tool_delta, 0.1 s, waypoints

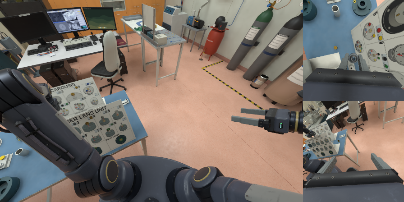R 361 363 228, -60 58 55, 79 32 52, 110. L -585 549 323, -33 94 -6, -18 0 98, 29. Base. Camera 727, 0 77 64, 100 0 0

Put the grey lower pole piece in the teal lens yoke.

R500501500 L560436551503501491471 B500500500
